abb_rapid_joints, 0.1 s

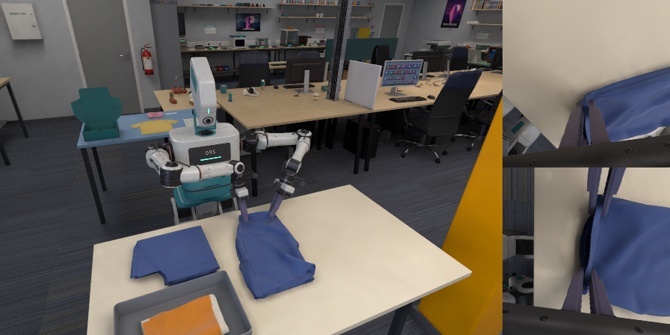R joints 98 -2 -98 106 -99 79 24, 344 101 777, 22 9 -97, 97 -9 21, 12. L joints 61 86 -69 130 -79 58 -58, 358 231 779, 16 -50 -85, 98 -4 21, 11. Torso joints 215. Base. Camera 1405 -305 1635, -82 34 -46, 37 93 1
T_ROB_R: MoveAbsJ [97.8,-2.2,-98.0,106.1,-98.6,79.2,24.5], vmax, fine, tool0;
T_ROB_R: g_MoveTo 11.8;
T_ROB_L: MoveAbsJ [60.7,86.5,-68.7,129.8,-79.3,58.0,-57.7], vmax, fine, tool0;
T_ROB_L: g_MoveTo 11.1;
Set_torso [215.4];
Set_base [0.0,0.0,0.0];

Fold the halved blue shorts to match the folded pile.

T_ROB_R: MoveAbsJ [97.4,-2.0,-98.4,105.9,-98.8,79.0,24.1], vmax, fine, tool0;
T_ROB_R: g_MoveTo 5.9;
T_ROB_L: MoveAbsJ [60.5,86.1,-68.9,129.4,-79.7,58.2,-57.8], vmax, fine, tool0;
T_ROB_L: g_MoveTo 5.3;
